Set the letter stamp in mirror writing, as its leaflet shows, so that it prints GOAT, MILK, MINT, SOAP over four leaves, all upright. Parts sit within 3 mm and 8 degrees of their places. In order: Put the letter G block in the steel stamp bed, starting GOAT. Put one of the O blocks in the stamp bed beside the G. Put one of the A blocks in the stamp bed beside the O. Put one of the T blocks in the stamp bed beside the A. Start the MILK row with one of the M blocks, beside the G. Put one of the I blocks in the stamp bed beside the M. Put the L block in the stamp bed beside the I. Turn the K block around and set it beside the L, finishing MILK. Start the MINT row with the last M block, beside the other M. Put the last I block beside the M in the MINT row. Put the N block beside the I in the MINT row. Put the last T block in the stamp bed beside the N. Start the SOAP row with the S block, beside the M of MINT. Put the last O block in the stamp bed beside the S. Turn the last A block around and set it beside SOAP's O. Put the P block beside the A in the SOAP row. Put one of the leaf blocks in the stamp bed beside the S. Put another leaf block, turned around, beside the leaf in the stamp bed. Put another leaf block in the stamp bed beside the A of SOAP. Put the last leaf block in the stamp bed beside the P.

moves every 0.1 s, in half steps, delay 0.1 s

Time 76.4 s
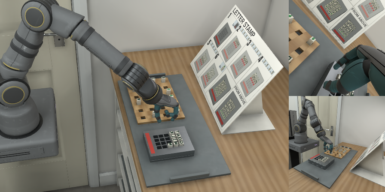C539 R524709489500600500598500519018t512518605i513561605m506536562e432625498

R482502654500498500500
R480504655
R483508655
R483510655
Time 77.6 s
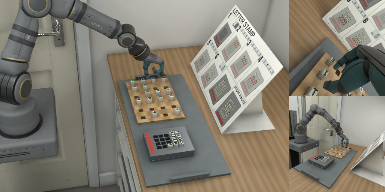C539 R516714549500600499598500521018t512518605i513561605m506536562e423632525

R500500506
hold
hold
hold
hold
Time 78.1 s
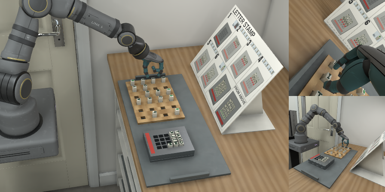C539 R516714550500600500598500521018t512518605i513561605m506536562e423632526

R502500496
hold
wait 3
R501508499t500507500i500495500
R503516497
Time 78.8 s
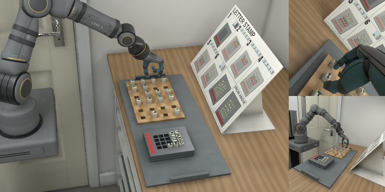C539 R516714550500600500598500521017t512519605i513560605m506536562e423632525

R503520497i500495500
R501518499t500506500i500495500
Rt500506500i500495500
Rt500506500i500495500
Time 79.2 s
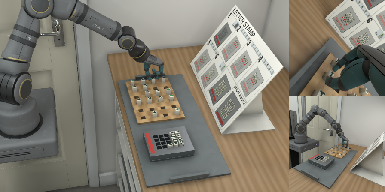C539 R516717550500600500598500521006t513527605i513554605m506536562e424633526

Rt500506500i500495500
Rt500502499i500499499
Rt501506498i501495498
R501498499t501510496i502491497m500500498
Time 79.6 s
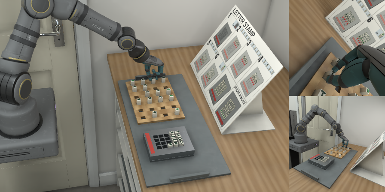C539 R516717550500600500598500521003t513529605i513552605m506536562e424633526

R501488499t501512496i502489497m500500497
R500474497t501511496
R502454490m500500497
R504442480i501489496m500500497
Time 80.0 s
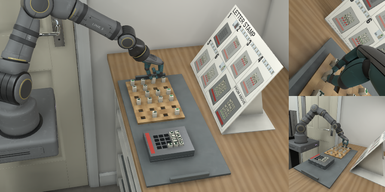C539 R516714549500600500598500521001t513531604i513552605m506537559e423632525

R506450459t501510497
R508464435
R511478406m500500497
R514482383
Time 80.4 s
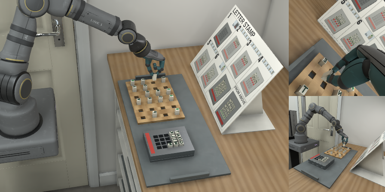C539 R517707541500600500598500521002t513530605i513551605m506537556e422628519

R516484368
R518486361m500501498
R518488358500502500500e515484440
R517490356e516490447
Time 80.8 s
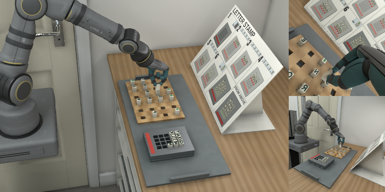C539 R520705521500600500598500521002t513530605i513551605m506537553e425624508

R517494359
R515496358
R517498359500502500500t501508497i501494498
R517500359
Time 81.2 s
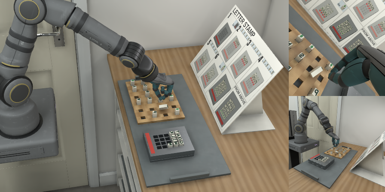C539 R523704499500600500598500520000t513536603i514545603m506538553e428624501

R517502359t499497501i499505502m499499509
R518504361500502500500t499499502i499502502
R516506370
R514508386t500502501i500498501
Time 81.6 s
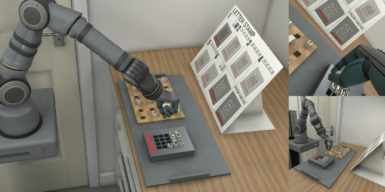C539 R526705478500600500598500519000t513534604i513548605m505536561e434626496

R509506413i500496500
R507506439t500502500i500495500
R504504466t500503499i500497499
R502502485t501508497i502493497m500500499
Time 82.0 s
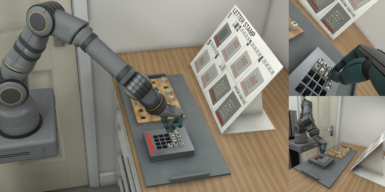C539 R527706466500600500598500519000t512535605i514546606m505537562e439628492

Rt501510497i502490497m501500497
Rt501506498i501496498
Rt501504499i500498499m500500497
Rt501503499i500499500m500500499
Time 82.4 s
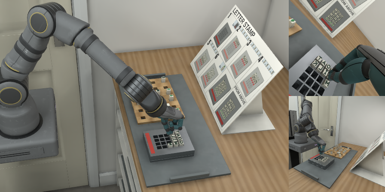C539 R527706465500600500598500519000t512535605i514543605m506537559e439628492

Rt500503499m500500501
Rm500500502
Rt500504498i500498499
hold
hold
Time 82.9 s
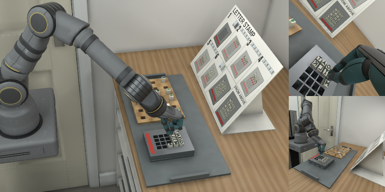C539 R527706465500600500598500519000t512534605i514543605m505537560e439628492

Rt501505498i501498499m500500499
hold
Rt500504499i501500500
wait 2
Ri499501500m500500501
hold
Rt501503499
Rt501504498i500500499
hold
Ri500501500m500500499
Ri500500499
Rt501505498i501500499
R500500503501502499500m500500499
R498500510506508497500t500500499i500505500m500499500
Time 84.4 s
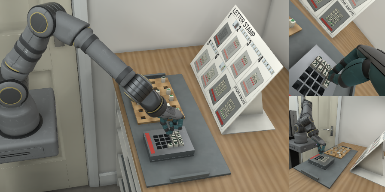C539 R527706465500600500598500519000t512534604i515542605m505537559e439628492

R498500521510518493500t500491500i499514502m500500502
R497500532516530491500t500486500i499517501m500500503
R495502545520540487500i498516500
R495504554525548485500i498509499
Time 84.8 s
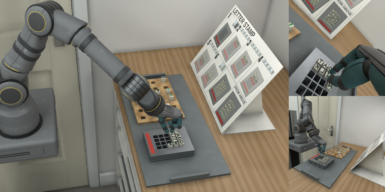C539 R527706469504600505600496508007t512525604i514553607m505536561e436626493

R494504558528552483500t500498501i499503499
R493504561528554483500
R493506561528552483500i500499499
R494506555526548484500t500501500
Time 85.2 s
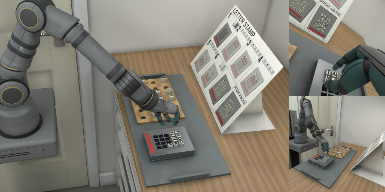C539 R526706478516597517597488480015t512520605i513558606m505537562e429623493

R493508548523542487500i499500500
R491510544522540491500
R491512546523542490500
R494510549523544487500
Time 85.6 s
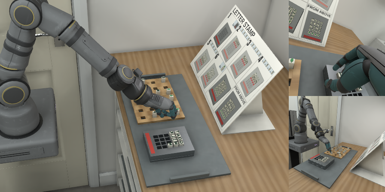C539 R525708486527593524589485456014t512521605i513558606m505537562e427623498

R495506554525548483500t500501500
R496502558526552481500e476546642
R495502562528554480500e466558643
R495504565528554480500e461566634
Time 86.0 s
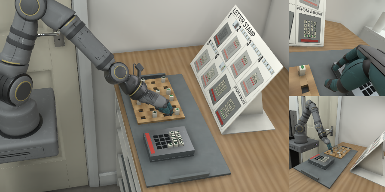C539 R525709493539588528576487436013t512522605i512558606m505537562e425626513

R495506568528554480500
R493510566529554481500
R495512562528552483500
R497512555523546484500
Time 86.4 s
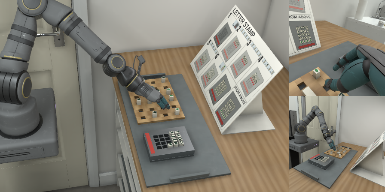C539 R524710504555579527553491416013t512522605i512558606m505537562e419636532

R497510541519536488500
R497508530513526491500
R499512517
R500520508
